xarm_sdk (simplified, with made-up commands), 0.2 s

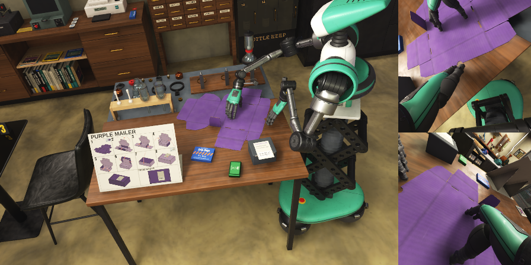R 520 -10 814, 2 2 -100, 14 99 2, 96, tips 15 -13 122, 21 106 124, 3 113 124, -13 106 122, -28 103 103. L 233 11 841, -45 -13 -88, -85 -24 47, 30, tips 55 -104 75, 27 -143 97, 4 -154 101, -18 -145 97, -40 -123 85. Base. Camera 83 1451 2069, 32 -67 -67, -94 -33 -12
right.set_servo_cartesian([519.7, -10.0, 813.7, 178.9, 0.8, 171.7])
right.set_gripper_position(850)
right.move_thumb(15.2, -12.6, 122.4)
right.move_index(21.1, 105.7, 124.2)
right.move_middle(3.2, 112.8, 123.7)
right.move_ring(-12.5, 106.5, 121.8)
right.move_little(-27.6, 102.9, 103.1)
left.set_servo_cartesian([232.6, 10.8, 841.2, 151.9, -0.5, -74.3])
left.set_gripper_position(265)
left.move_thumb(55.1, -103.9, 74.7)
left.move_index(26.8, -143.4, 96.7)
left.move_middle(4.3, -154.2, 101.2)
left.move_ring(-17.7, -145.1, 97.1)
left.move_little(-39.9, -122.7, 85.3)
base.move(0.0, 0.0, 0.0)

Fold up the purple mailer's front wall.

right.set_servo_cartesian([515.8, -15.5, 795.4, 180.0, -0.1, 171.7])
right.set_gripper_position(808)
right.move_thumb(19.5, -8.5, 123.6)
right.move_index(21.1, 105.8, 124.3)
right.move_middle(5.2, 96.3, 126.7)
right.move_ring(-12.5, 106.5, 121.9)
right.move_little(-27.8, 104.1, 102.1)
left.set_servo_cartesian([242.1, 12.3, 839.9, 151.2, -0.6, -74.8])
left.set_gripper_position(261)
left.move_index(26.9, -143.5, 96.6)
left.move_middle(4.3, -153.5, 102.0)
left.move_ring(-17.8, -144.4, 97.8)
left.move_little(-39.9, -122.6, 85.4)
base.move(0.1, -0.1, 0.0)
